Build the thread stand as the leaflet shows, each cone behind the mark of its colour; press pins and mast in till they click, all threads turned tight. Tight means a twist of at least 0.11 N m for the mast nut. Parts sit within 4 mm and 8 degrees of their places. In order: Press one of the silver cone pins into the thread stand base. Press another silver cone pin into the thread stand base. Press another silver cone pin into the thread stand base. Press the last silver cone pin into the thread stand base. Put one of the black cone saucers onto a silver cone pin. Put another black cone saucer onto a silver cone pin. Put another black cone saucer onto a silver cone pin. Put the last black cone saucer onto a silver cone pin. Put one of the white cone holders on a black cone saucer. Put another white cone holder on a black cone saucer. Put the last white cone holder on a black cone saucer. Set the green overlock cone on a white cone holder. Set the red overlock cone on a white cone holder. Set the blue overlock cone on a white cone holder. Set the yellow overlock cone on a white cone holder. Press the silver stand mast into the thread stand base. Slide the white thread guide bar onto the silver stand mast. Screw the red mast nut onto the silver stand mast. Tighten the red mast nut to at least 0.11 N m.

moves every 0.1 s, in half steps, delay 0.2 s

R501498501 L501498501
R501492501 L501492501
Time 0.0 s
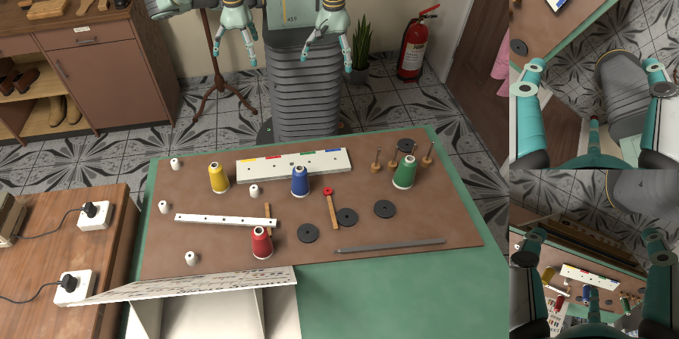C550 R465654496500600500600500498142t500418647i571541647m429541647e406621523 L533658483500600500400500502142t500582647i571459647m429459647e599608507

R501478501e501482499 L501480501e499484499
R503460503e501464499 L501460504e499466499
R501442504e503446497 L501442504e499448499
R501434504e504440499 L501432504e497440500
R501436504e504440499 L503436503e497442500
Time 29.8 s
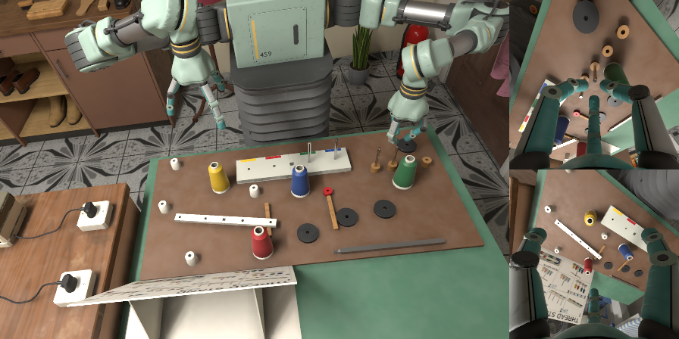C550 R448637411500600500600500507142t500418647i571541647m429541647e386604432 L573685420500600500595500468021t500519646i516491647m484491646e627632463

hold
hold
hold
hold
hold
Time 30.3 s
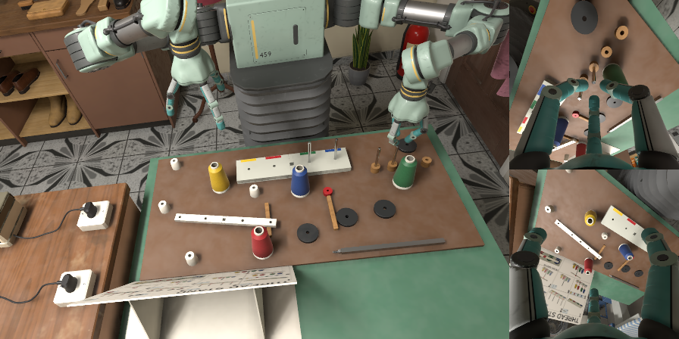C550 R448637411500600500600500507142t500418647i571541647m429541647e386604432 L573686419500600500595500468021t500519646i516491647m484491646e627632463

hold
L496496501
hold
hold
L497498503
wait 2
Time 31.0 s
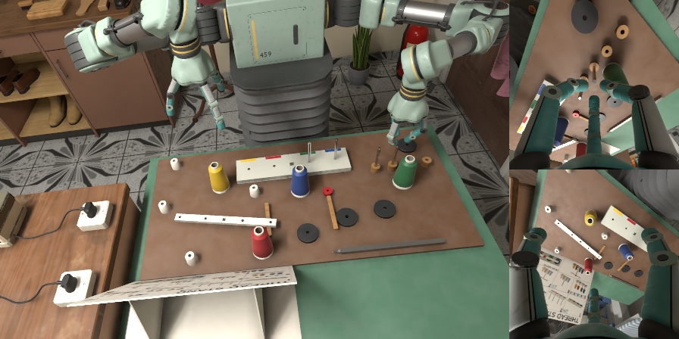C550 R448637411500600500600500507142t500418647i571541647m429541647e386604432 L572685419500600500595500468021t500519646i516491647m484491646e627632463

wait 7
L499496501
hold
hold
L499516501t500498499i498502499m502501499
L499538501499500501500t500495498i493504497m506503497
L499562501t500499500i498501499m501500500
L501568501t500497499i496502498m504502499
L500562503t500495498i493504497m506504497
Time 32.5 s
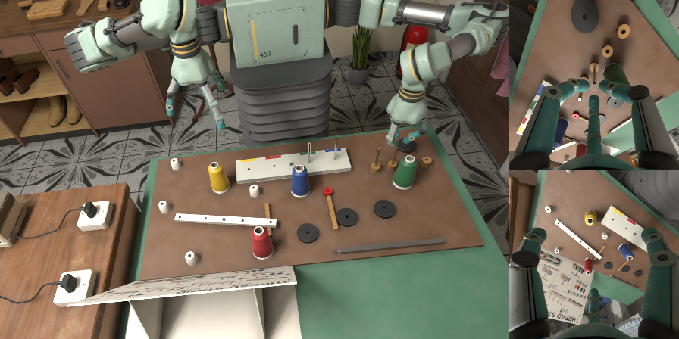C550 R448637411500600500600500507142t500418647i571541647m429541647e386604432 L572688419500600500595500468017t500517645i514492646m486492645e627633463

L500546503t500501501i501499501m499500501
L499528501t500499500i499501500m501501500
L499512501t500499502i501499503m499499503
Lm501500502
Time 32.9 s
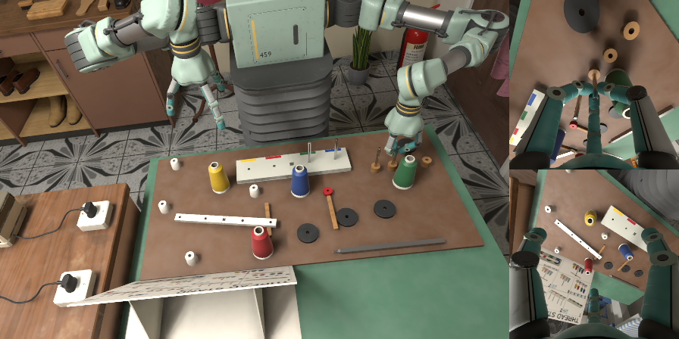C550 R448637411500600500600500507142t500418647i571541647m429541647e386604432 L572699419499600500595500468007t500513645i509495644m490494644e627639464

Lt500497501i499501502m501501502
L499498501t500496500i497502500m504502500
Lt500495500i496503500m505503500
Lt500501500i499500500m503502500
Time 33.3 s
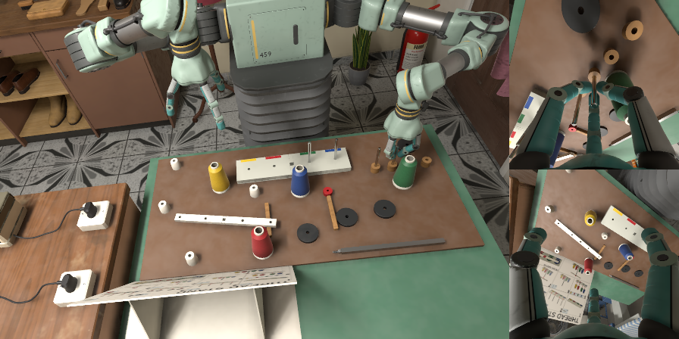C550 R448637411500600500600500507142t500418647i571541647m429541647e386604432 L572701419499600500595500468008t500512646i510494647m489494647e627640464

Lt500497498i495503497m504503497
Lt500494496i491505494m508505494
L499496501t500491495i489506493m511506493
L499480501
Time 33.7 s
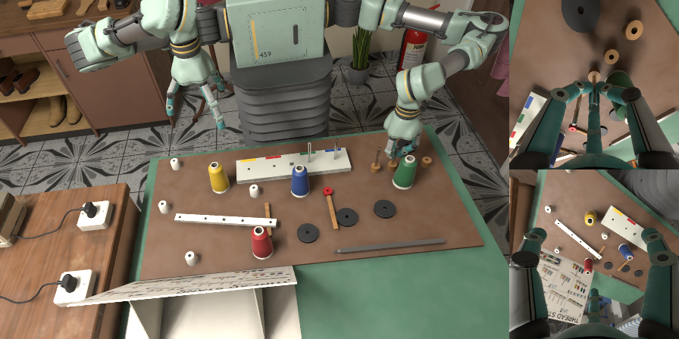C550 R448637411500600500600500507142t500418647i571541647m429541647e386604432 L572701419499600500595500468005t500511647i509495647m491495647e627640464

L500458503
L500424503
L500398503
L499374501
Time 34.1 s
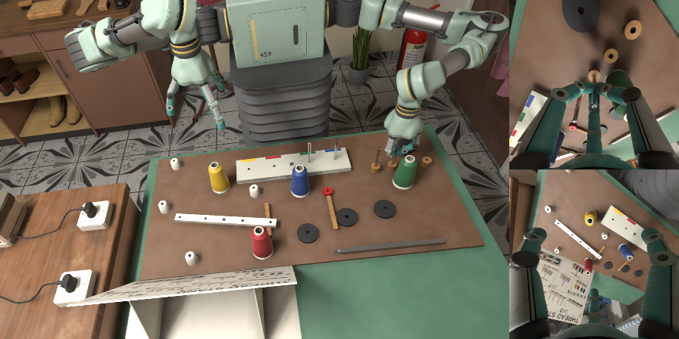C550 R448637411500600500600500507142t500418647i571541647m429541647e386604432 L572699419499600500595500468003t500510646i508496646m492495646e627639464

L496364501
L490368501501506499500
L477382503501514499500
L445412507501526499500
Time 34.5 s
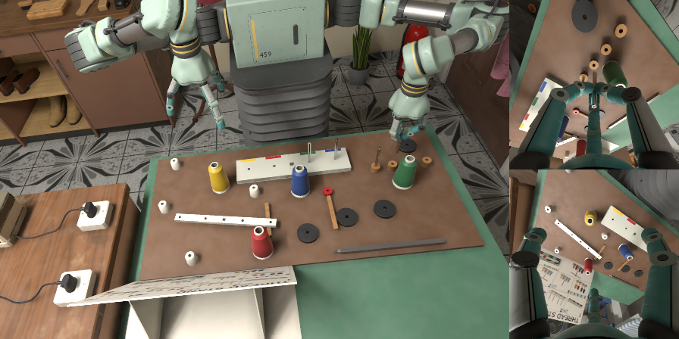C550 R448637411500600500600500507142t500418647i571541647m429541647e386604432 L572680419499600499595500468003t500510646i508496646m492495646e627630463

L411440508500536500500
L380470511500546500500
L363486511500550500500
L356500512500554500500e407486400
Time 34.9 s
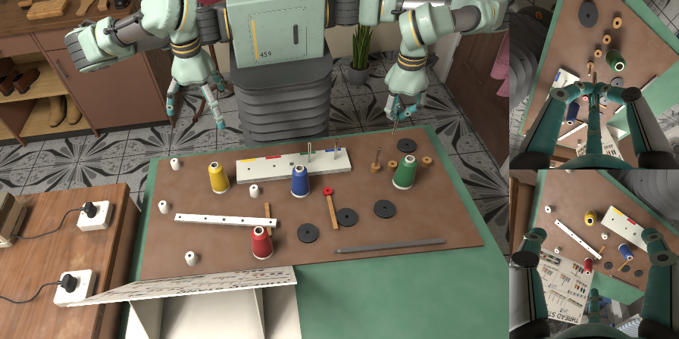C550 R448637411500600500600500507142t500418647i571541647m429541647e386604432 L565663420500600500590500456003t500510646i508496646m492495646e622620457

L354508514501554501500
L357516514501554501500
L357522514501554501500
L360526514499554501500
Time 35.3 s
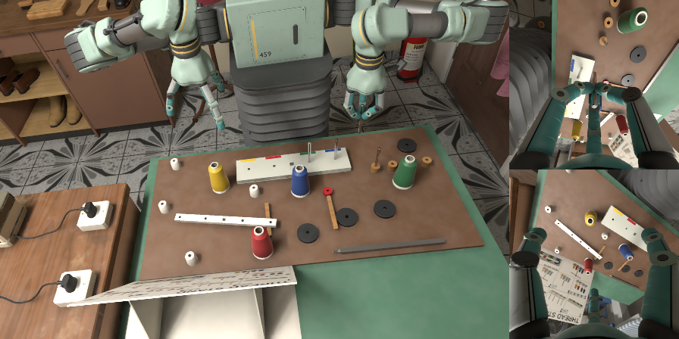C550 R447637411500600500600500507142t500418647i571541647m429541647e386604432 L541662421500600500572500431003t500510646i508496646m492495646e607617441

L361532512499554501500
L364538512499552501500
L366546511501554501500
L370554512500554503500
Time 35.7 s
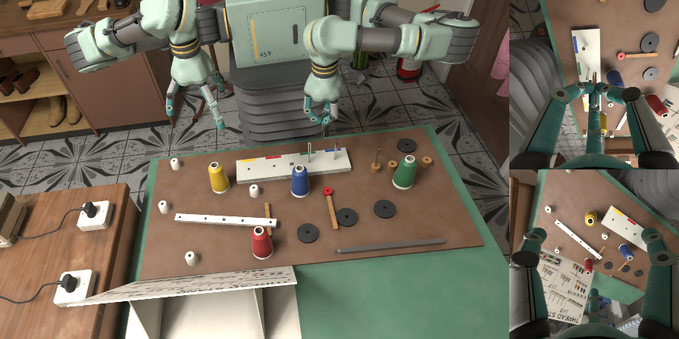C550 R447637411500600500600500507142t500418647i571541647m429541647e386604432 L517667423500600500547500412003t500510646i508496646m492495646e586618427

L378564512500552503500
L400572511499538501500
L424574509499524501500
L455562506
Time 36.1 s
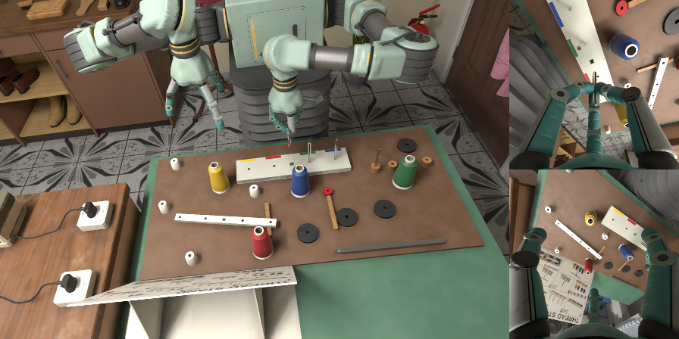C550 R447637411500600500600500507142t500418647i571541647m429541647e386604432 L494676425500600501517501401003t500510646i508496646m492495646e564622419

L479544504
L494522503
hold
hold
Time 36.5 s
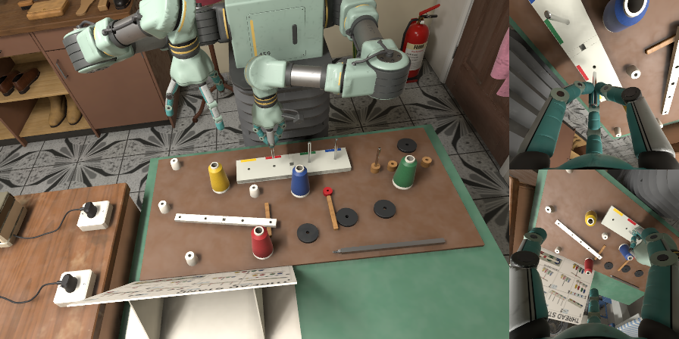C550 R447637411500600500600500507142t500418647i571541647m429541647e386604432 L484687426500600500506500400003t500510646i508496646m492495646e553629417

hold
hold
hold
L504496501i490506494m510507494
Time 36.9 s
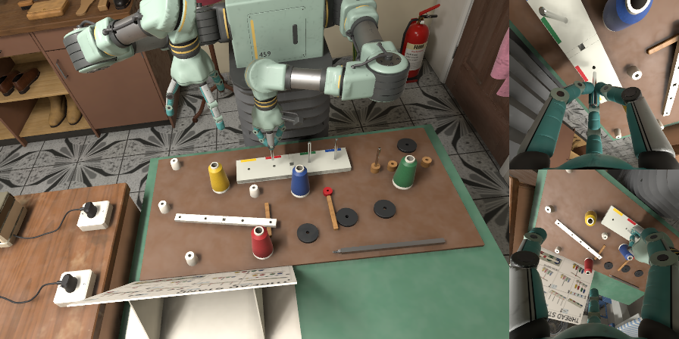C550 R447637411500600500600500507142t500418647i571541647m429541647e386604432 L483689426500600500507500400003t500510646i508496646m492495646e553630417

L507496501
hold
hold
hold
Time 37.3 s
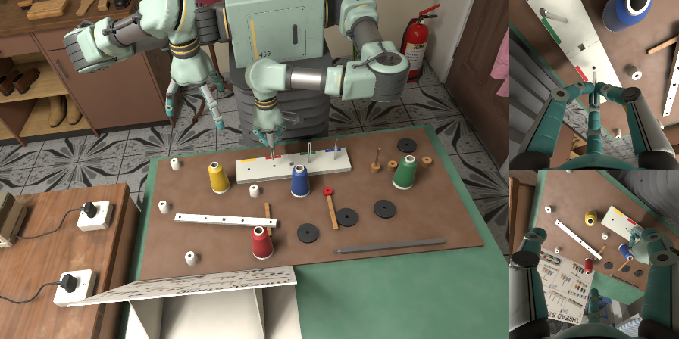C550 R447637411500600500600500507142t500418647i571541647m429541647e386604432 L484689426500600500507500400003t500510646i508496646m492496646e553630417

hold
Lt500488493i484509489m516510489
Lt500483490i478513484m521513484
Lt500482490i478513483m522513483
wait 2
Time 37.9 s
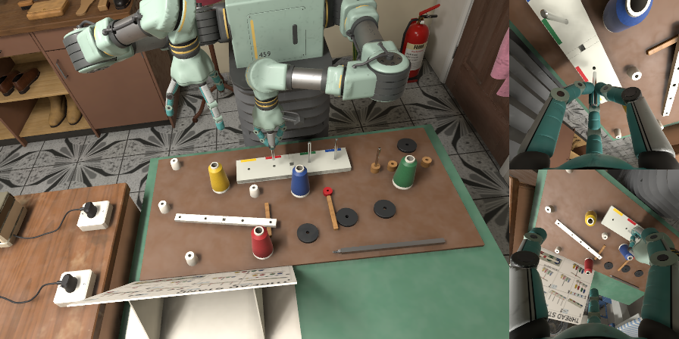C550 R447637411500600500600500507142t500418647i571541647m429541647e386604432 L484689426500600500507500400002t500509645i508496646m492496646e554630417

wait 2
L501504504
L500514506
L500526506
L500532506
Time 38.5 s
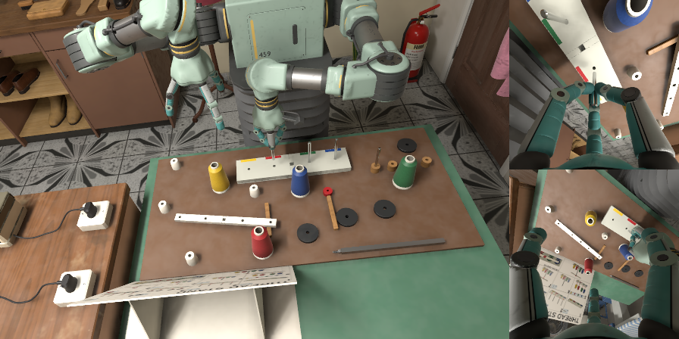C550 R447637411500600500600500507142t500418647i571541647m429541647e386604432 L484689426500600500507500400002t500509646i508496646m492496646e554630417

L501534504
L503532503
L501526501
L501520501
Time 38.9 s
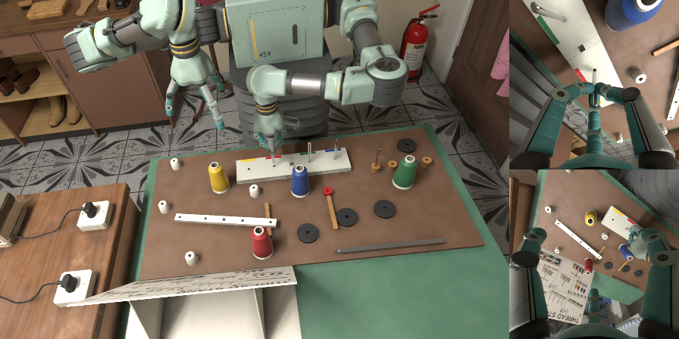C550 R447637411500600500600500507142t500418647i571541647m429541647e386604432 L484694427500600500507500400002t500509646i508496646m492496646e553634417

L501512501
hold
hold
hold
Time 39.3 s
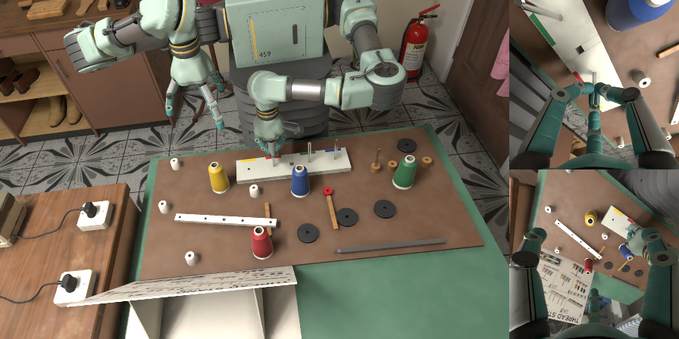C550 R447637411500600500600500507142t500418647i571541647m429541647e386604432 L484698427500600500507500400002t500509646i507496646m492496646e553637417

L503508500
L503516500
L503522500
L503526503
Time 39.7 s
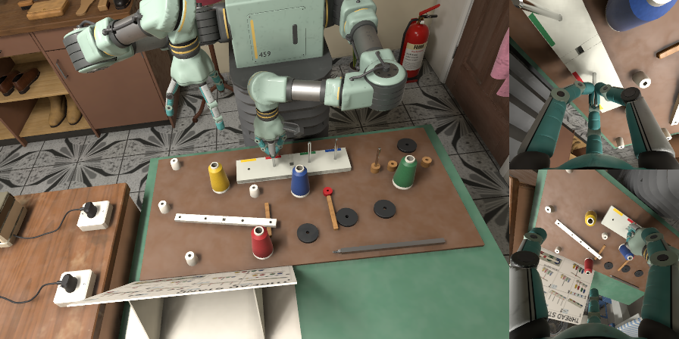C550 R447637411500600500600500507142t500418647i571541647m429541647e386604432 L484699426500600500507500400002t500509646i507496646m492496646e553637417

hold
hold
L504514501
hold
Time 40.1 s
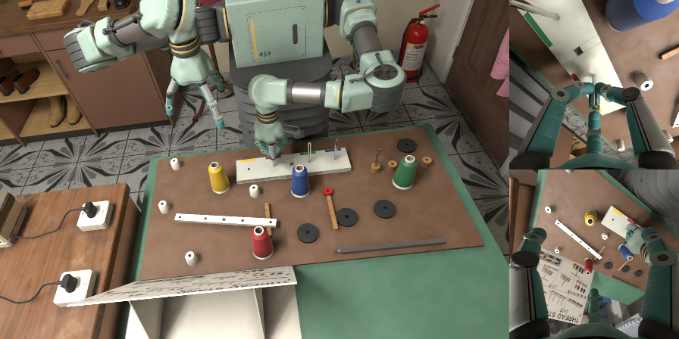C550 R447637411500600500600500507142t500418647i571541647m429541647e386604432 L484701426499600500507500400001t500509646i507496645m492496645e553639417

hold
L503502503
L503494503
L503492503
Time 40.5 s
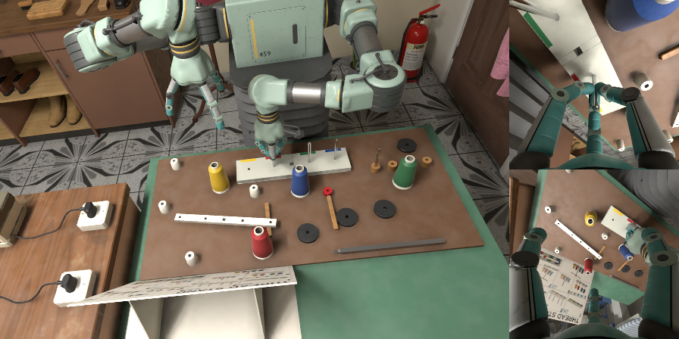C550 R447637411500600500600500507142t500418647i571541647m429541647e386604432 L484701426499600500507500400001t500509646i507496645m492496645e553639417

hold
hold
hold
hold
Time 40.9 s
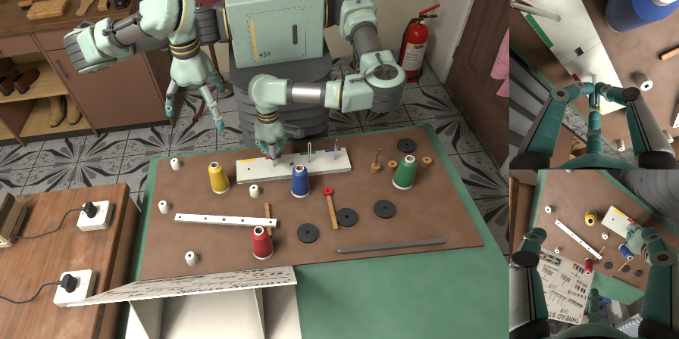C550 R447637411500600500600500507142t500418647i571541647m429541647e386604432 L484700426500600500507500400002t500509646i507496645m492496645e553638417

L501496501t500486492i483509488m517509488
Lt500495498i494503497m506503497
L501480501t500501500i501500500m499500500
L501458501t500502500i502499500m498499500
L503428503t500503499i502499499m498499499
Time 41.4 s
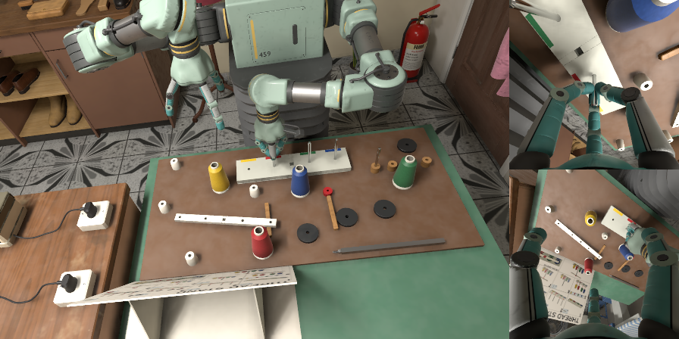C550 R447637411500600500600500507142t500418647i571541647m429541647e386604432 L484700426500600500507500400003t500510646i508496646m492495646e553638417

L509410503t500499499i499501499m501501499
L531414500t500504500i503498500m497498500
L559430497t500506501i505496501m495497501
L593454494i506496501m494496501e593476516
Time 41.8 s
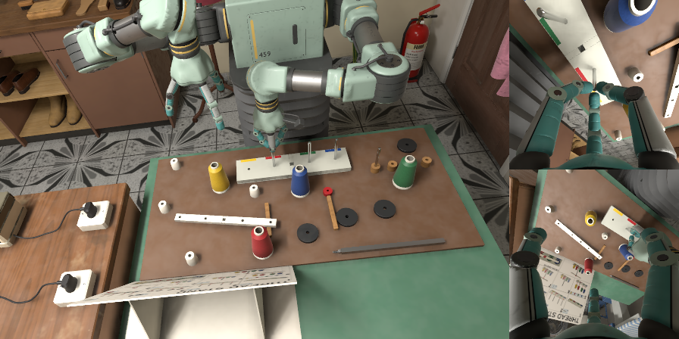C550 R447637411500600500600500507142t500418647i571541647m429541647e386604432 L484689426499600500507500400007t500512646i510495645m490495645e554631417

L617470492
L630484491t500502500
L636492491t500501500
L633498491i501499500
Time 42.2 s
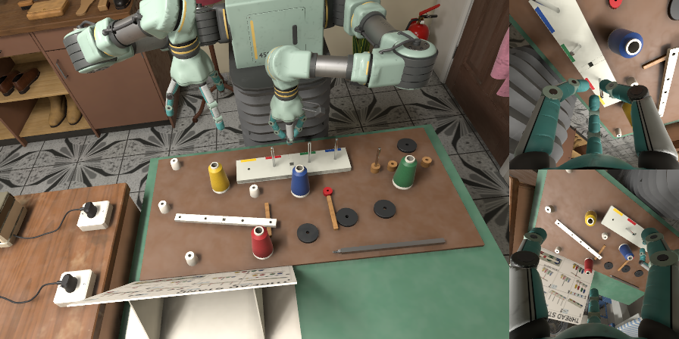C550 R447637411500600500600500507142t500418647i571541647m429541647e386604432 L500681425499600500507500400020t500518647i515491646m484491646e567625419

L633504491
L633506491501502499500
L633510491
L633510491
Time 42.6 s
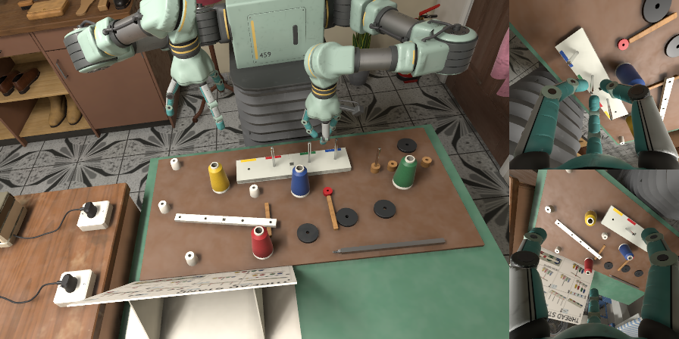C550 R447637411500600500600500507142t500418647i571541647m429541647e386604432 L522681422499600500507500400022t500519647i516490646m484491646e590624428

L631512492
L624512491499500499500
L614514492
L588510494
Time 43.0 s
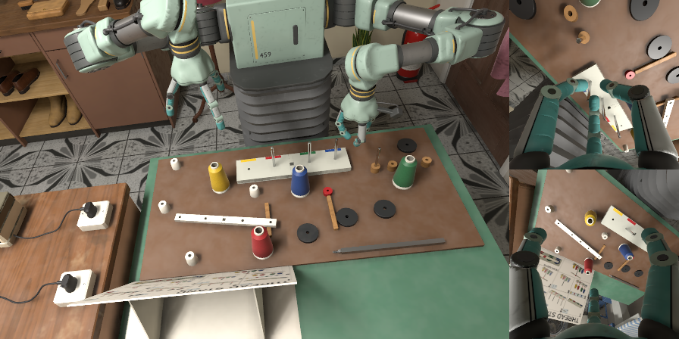C550 R447637411500600500600500507142t500418647i571541647m429541647e386604432 L545683420499600501506501400022t500519647i517490646m484491646e609625442

L561508495
L530502498
L508500500
hold
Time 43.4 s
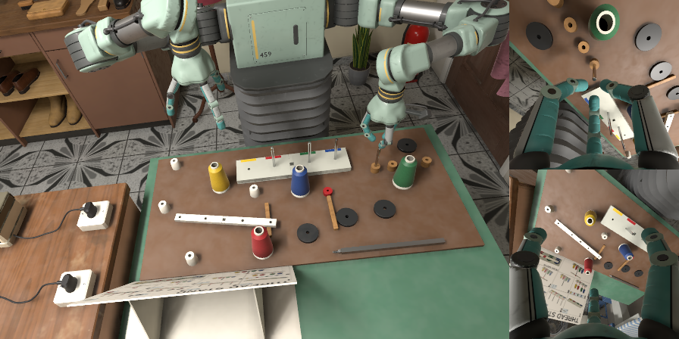C550 R448637411500600500600500507142t500418647i571541647m429541647e386604432 L560685419499600500506500400022t500519647i517490646m484491646e620626453

hold
hold
hold
hold
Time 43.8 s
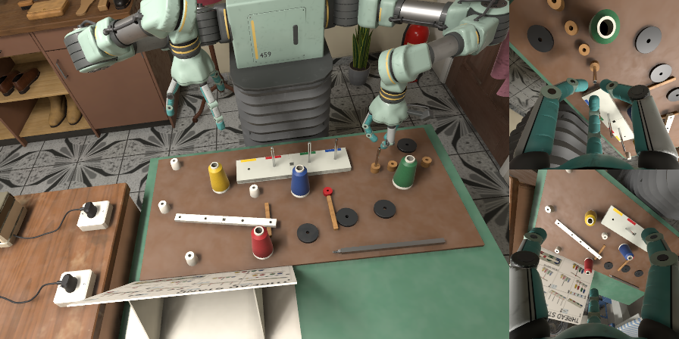C550 R448637411500600500600500507142t500418647i571541647m429541647e386604432 L560685419500600500506500400022t500519647i517490646m484491646e621626454

hold
hold
L497498503
hold
L497498503
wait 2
R508514486500498500500t500508500i493496500m507496500 L499516501t500498499i498501499m502501499
R521534467t500512500i490494500m510494500 L497538500t500495498i494503497m506503497
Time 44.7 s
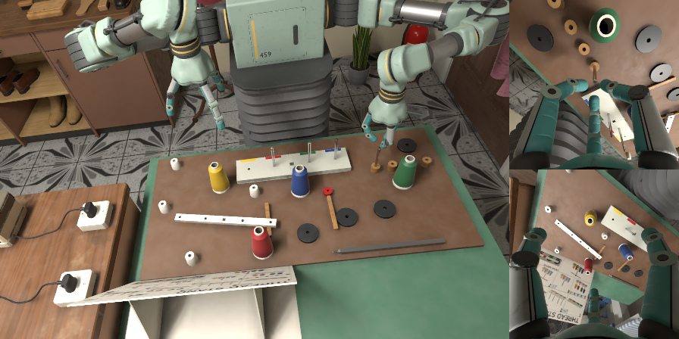C550 R448637411500600500600500507142t500418647i571541647m429541647e386604432 L560686419500600500506500400022t500519647i517490646m484491646e621626454

R536560440500496500500t500511500i490495500m510495500 L497560500t500499500i499501500m501500500
R548576423500494500500t500508499i491495499m509495499 L499568499t500497499i497502499m504502499
R553586412500492500500t500506500i491495500m509495500 L500562500t500495498i494504497m507504497
R556590412500492500500t500505500i491494500m509494500 L500548503t500499501i500500501m500500501
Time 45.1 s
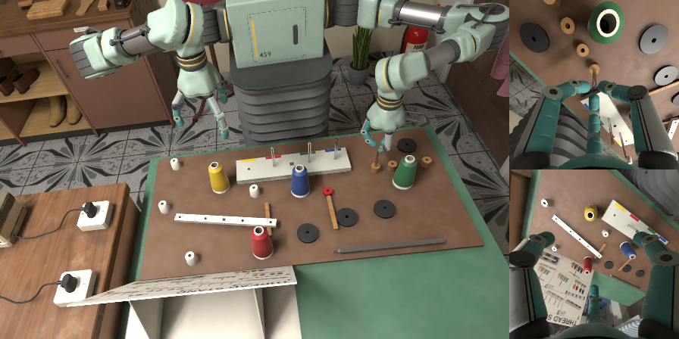C550 R451643405500600500600500509123t500431647i560535647m440535647e389607429 L559692418500600500506500400016t500516646i514492645m487492645e620629453

R556590412497492500500t500506500i490494500m510494500 L499528504t500499501i500500502m500500502
R556590412497492500500t500507500i490494500m510494500 L499512504t500499502m500500503
R555590411497492500500t500508500i492495500m508495500 Lt500496501i498501501
R553590409499492499500t500508500i496498500m504498500 Lt500496500i497502500m504502500
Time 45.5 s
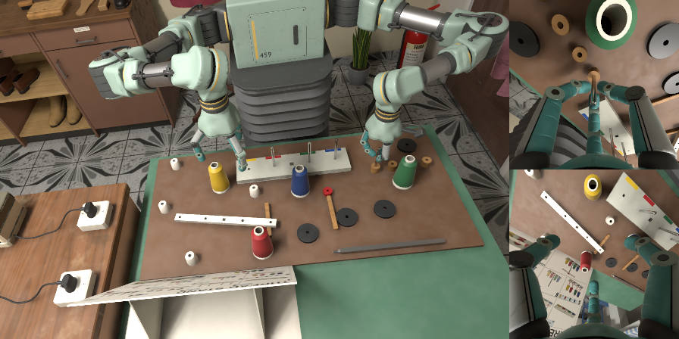C550 R461659389500600501599500514100t500438647i548528647m452528647e399615421 L560701418500600500506500400011t500514646i512493646m489493646e620634453

R553588412499494499500t500508500i497499500m503499500 Lt500495500i496502500m505503500
R550580418499494499500t500497500m502499500 Lt500495500i496502500m505503500
R539564435t500500499i493496499m507496499 Lt500497498i497502498m504502497
R528544455t500503500i500499500m500499500 Lt500494496i492505495m508505494
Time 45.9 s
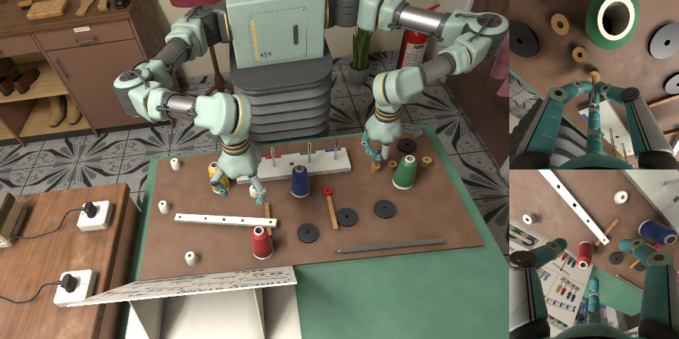C550 R470674373500600501598500518084t500448647i542525647m458525647e411623414 L560701418500600500506500400005t500510647i510494647m491495648e620634453

R514522477i501500500 Lt500492494i489507492m511507491
Rt500501500i502501500m498501500 L497494503i489506493m511506493
Rt500503500i501501500m499501500 L497480503m510505494
L497458503i490505494
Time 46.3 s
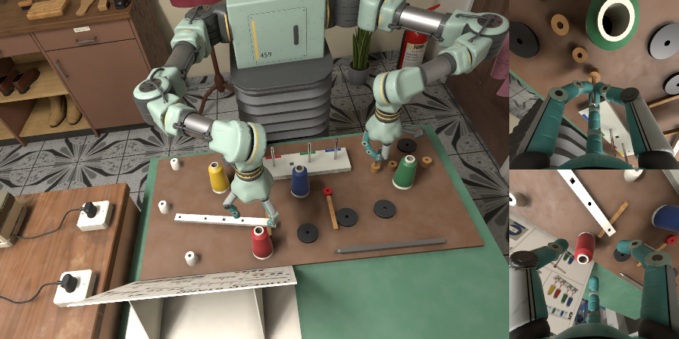C550 R475682365500600501598500519080t500449647i541523647m459523647e421628411 L560701418500600500506500400003t500509646i510495646m492496646e620634453

L493428501t500493496
R499498501 L482404502
L452392503
L421392506
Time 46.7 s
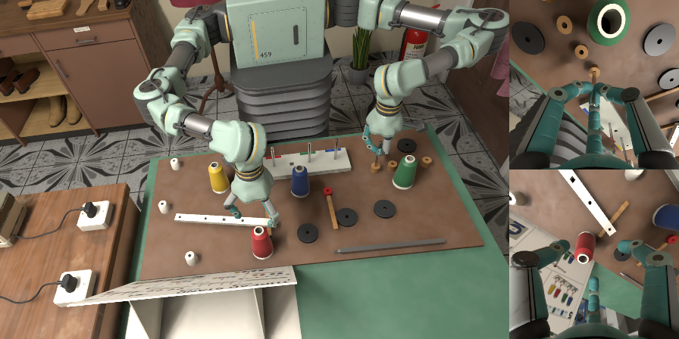C550 R475682365500600500598500519080t500452647i541524647m459524647e421629411 L559694419500600500506500400003t500509646i510495646m492496646e621632453

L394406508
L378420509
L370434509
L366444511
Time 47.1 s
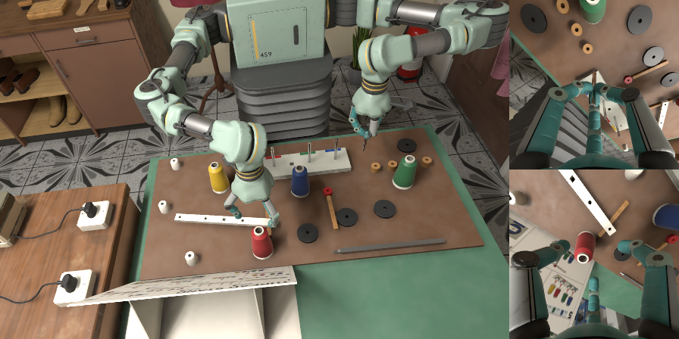C550 R475682365500600500598500519080t500452647i541524647m459524647e422629411 L546676419500600500506500400003t500509646i510495646m492496646e614622446

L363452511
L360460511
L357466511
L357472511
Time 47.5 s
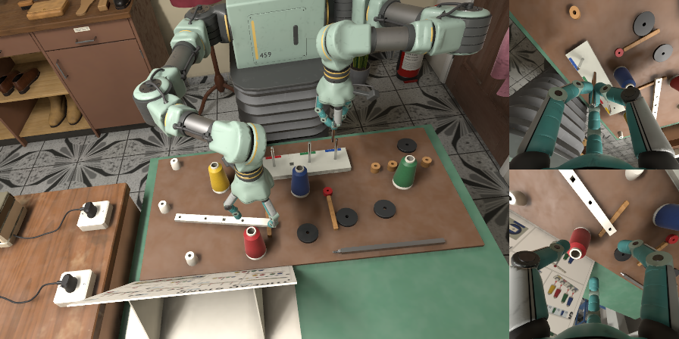C550 R475682365500600500598500519080t500452647i541524647m459524647e422629411 L524667421500600500506500400003t500509646i510495646m492496646e595616432

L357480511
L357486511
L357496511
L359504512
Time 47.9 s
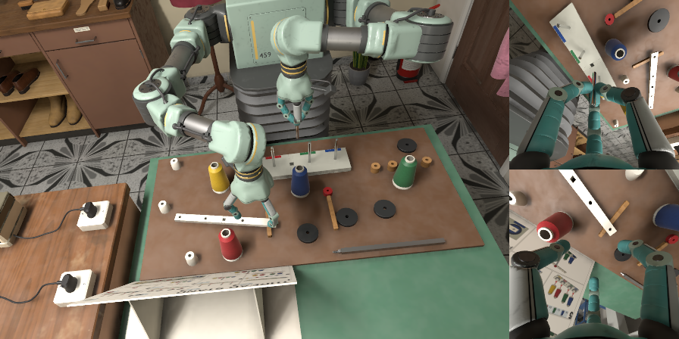C550 R475682365500600500598500519080t500452647i541524647m459524647e422629411 L499663422500600500506500400003t500509646i510495646m492496646e572612423

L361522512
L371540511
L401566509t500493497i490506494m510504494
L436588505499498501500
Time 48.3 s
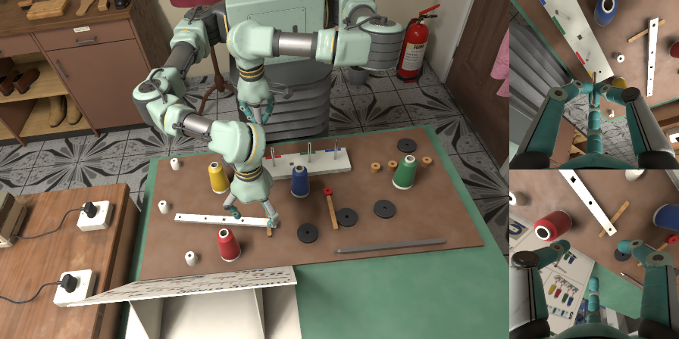C550 R475682365500600500598500519080t500452647i541524647m459524647e422629411 L475665424500600501506501400003t500509646i510495646m492496646e547611419

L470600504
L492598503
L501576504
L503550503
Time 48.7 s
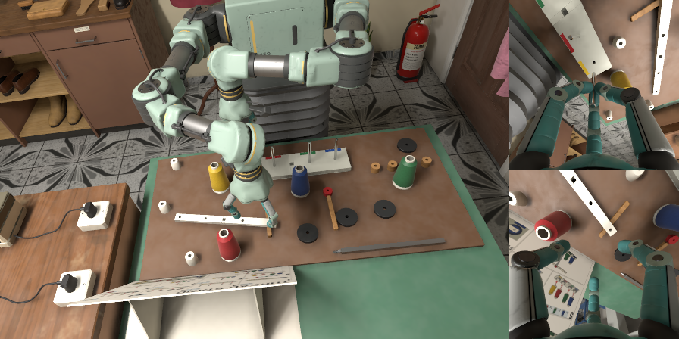C550 R475682365500600500598500519080t500452647i541524647m459524647e422629411 L463680425501600500507500400003t500509646i510495646m493496646e533620419

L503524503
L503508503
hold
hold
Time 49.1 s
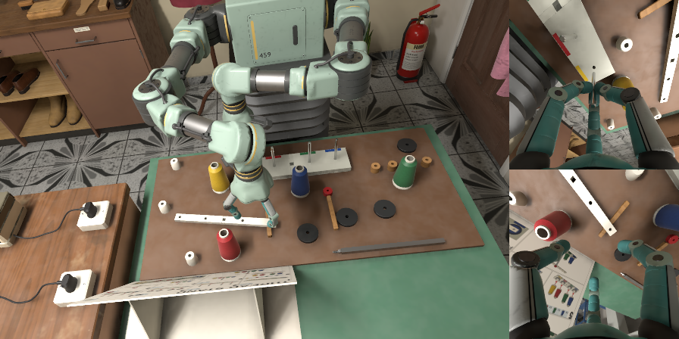C550 R475682365500600500598500519080t500452647i541524647m459524647e422629411 L464689425500600500507500400003t500509646i510495646m493496646e533628418

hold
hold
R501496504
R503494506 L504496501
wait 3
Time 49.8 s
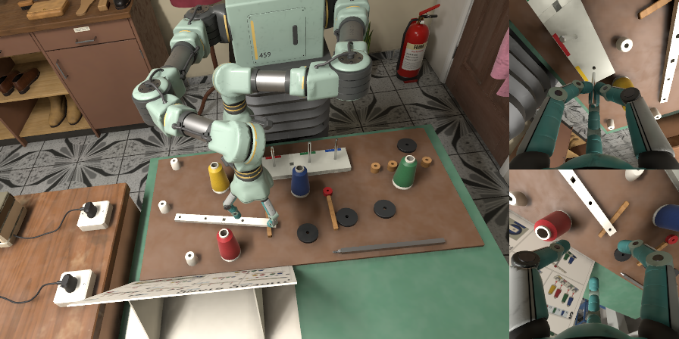C550 R475682365500600500598500519080t500452647i541524647m459524647e421629411 L464689425500600500507500400003t500509646i510495646m493496646e533628418

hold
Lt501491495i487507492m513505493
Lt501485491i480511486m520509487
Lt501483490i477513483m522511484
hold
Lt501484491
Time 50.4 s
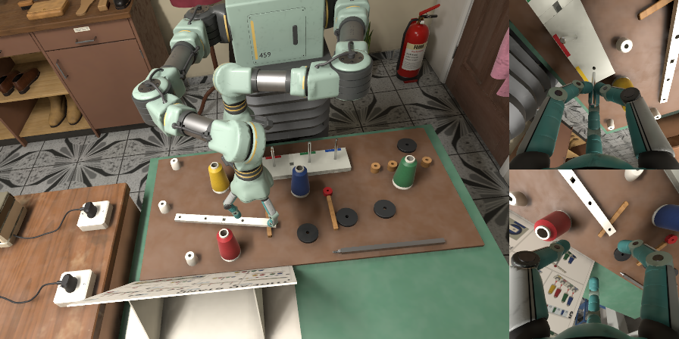C550 R475682365500600500598500519080t500452647i541524647m459524647e421628411 L464689425500600500507500400002t500508646i510495646m493496646e534628418

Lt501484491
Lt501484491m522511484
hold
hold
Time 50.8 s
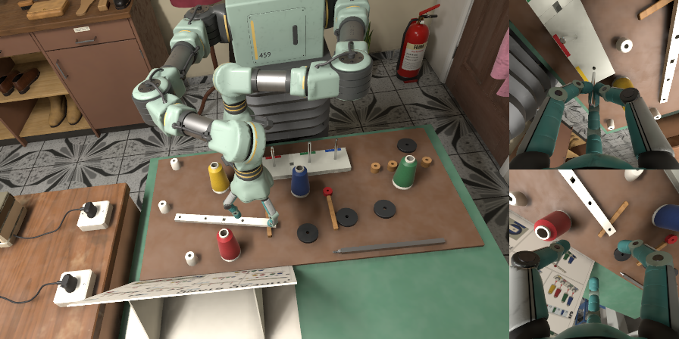C550 R475682365500600500598500519080t500452647i541524647m459524647e421628411 L464689425500600500507500400002t500507645i510495646m493496646e534628418

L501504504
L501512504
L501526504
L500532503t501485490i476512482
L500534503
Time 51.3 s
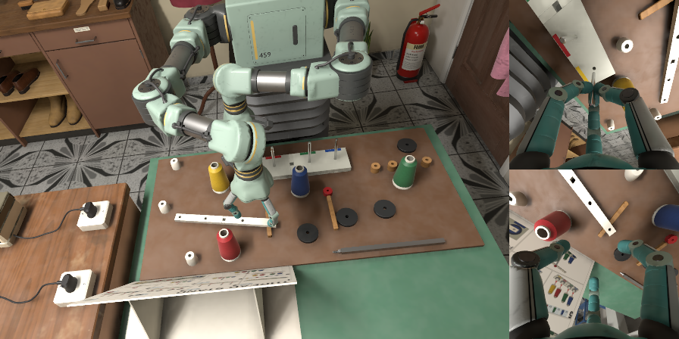C550 R475682365500600500598500519080t500452647i541524647m459524647e421628411 L464690425500600500507500400002t500507646i510495646m493496646e533628418

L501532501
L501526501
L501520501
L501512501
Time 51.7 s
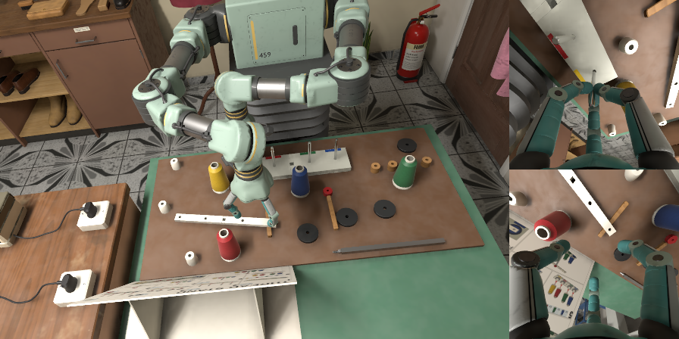C550 R475682365500600500598500519080t500452647i541524647m459524647e421629411 L464696425500600500507500400002t500507645i509495645m493496646e533632418

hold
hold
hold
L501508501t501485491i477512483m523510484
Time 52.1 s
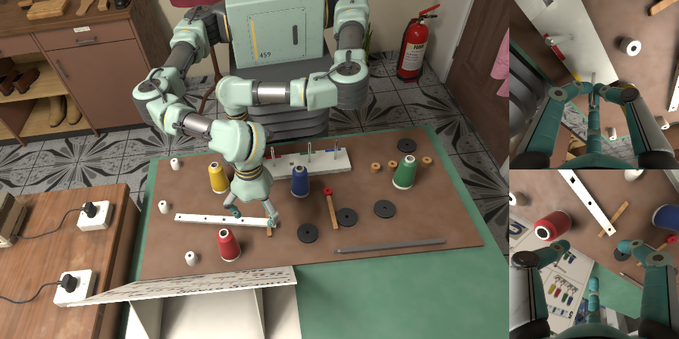C550 R475682365500600500598500519080t500452647i541524647m459524647e421628411 L464698425500600500507500400001t500507645i509495645m493496646e533634418

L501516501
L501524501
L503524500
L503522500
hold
